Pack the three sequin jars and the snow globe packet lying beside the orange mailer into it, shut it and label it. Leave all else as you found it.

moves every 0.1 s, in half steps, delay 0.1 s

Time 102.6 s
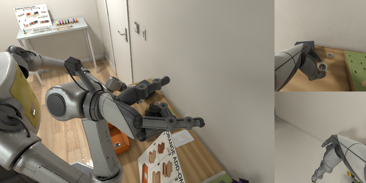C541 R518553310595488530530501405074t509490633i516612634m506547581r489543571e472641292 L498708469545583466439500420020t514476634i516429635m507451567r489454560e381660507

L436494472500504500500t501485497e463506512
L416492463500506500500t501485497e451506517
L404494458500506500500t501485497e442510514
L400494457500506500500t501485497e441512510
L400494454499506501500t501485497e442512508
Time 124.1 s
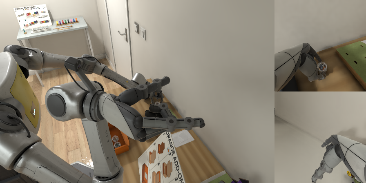C541 R518553309595488530530501405074t509490633i516612634m506547581r489543571e472641291 L530721474516591463408500461024t514479634i516424636m507453580r489456571e414646491

Lt501496500i500503500
Li500504499m500500499r500500499
L496498499t500490498i501509497m500500497r500500497
Lt501486497i502515496m500500496
Lt501486497i502513497r500500497
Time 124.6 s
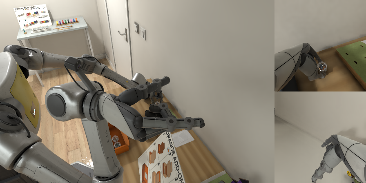C541 R518553309595488530530501405074t509490633i516612634m506547581r489543571e472641291 L530721474516591463408500461020t514477634i516428635m507452579r489456570e414646491

Lt501485497i502514497m500500497r500500497
Lt501486497m500500497r500500497
Lt501486497m500500497r500500497
Lt501486497m500500497r500499497
Lt501486497m500500497r500499497
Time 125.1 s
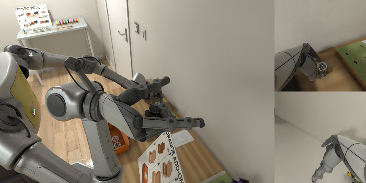C541 R518553309595488530530501405074t509490633i516612634m506547581r489543571e472641291 L530721473516591463408500461019t514476634i516428635m507452574r489456565e414646491

Lt501486497m500500497r500499497
L496488501t501486497m500500497
L494470503t500486497m500500497r500499498
L494454503t500486497m500499498
L494446503t500486497r500499499e500468523
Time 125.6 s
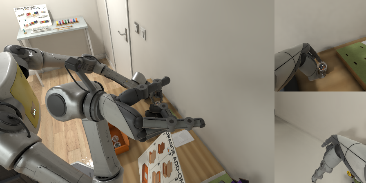C541 R518553309595488530530501405074t509490633i516612634m506547581r489543571e472641291 L530718474516591463408500461019t514476634i516428635m507452569r489455561e414645493

L494450503t500486497e503468520
L494460503t500486497
L496476501t500486497
Lt500486497
Lt500486497
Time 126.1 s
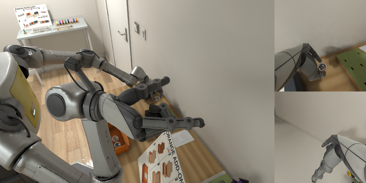C541 R518553309595488530530501405074t509490633i516612634m506547581r489543571e472641291 L530707474516591463408500461020t514476634i516428635m507451568r489454560e412638498

Lt500486497
Lt500486497
Lt500486497
Lt500486497
Lt500486497
Lt500486497
Lt500486497
Lt500486497
Lt500486497
Lt500486497
Lt500486497
Lt500486497
Lt500486497
Lt500486497
Lt500486497
Lt500486497
Lt499486497
Lt499486497
Lt499486497
Lt499486497
Lt499486497
Lt499486497
L493498499t499486497
L470498494500502500500t499486497
L440498484500504500500t499486497
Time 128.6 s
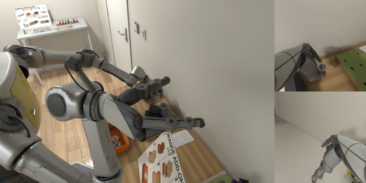C541 R518553309595488530530501405074t509490633i516612634m506547581r489543571e472641291 L529707474516591463408500461020t514476634i516428635m507451568r489454560e412638499

L413498478499508499500t499486497
L398500474497510500500t499486497e427514552
L391502472497510500500t499486497e425510550
L388504470497510500500t499486497e426510542
L389502468496510501500t499486497
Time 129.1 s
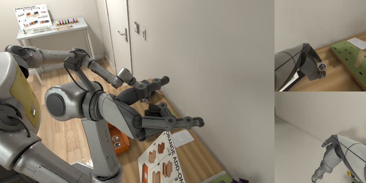C541 R518553310595488530530501405074t509490633i516612634m506547581r489543571e472641291 L504707467514591462405501468020t514476634i516428635m507451568r489454560e394643511

L390502470497510503500t499486497
L389502468499512501500t499486497
L389502468497512500500t499486497
L390502467496510501500t499486497e431502523
L392500465496508501500t499486497e434500520
